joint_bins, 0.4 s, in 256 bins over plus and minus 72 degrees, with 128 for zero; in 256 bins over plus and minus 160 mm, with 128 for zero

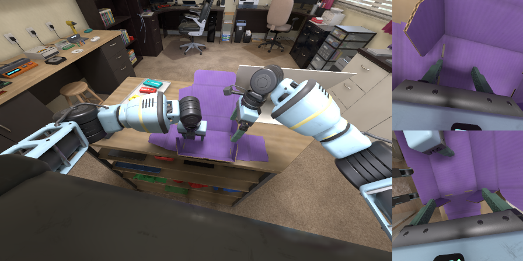R joints 90 20 -63 86 78 -98 -33, 519 -62 108, -7 22 -97, 100 6 -5, 110. L joints 90 28 -83 101 59 -87 75, 504 100 17, 22 1 -98, 6 -100 0, 68. Torso joints 454. Base. Head 12 51. Camera 158 15 504, 62 13 -78, 21 -98 0

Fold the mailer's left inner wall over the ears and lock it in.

130 126 128 122 130 126 125 254 128 128 128 129 127 128 129 163 128 128 128 128 128 128
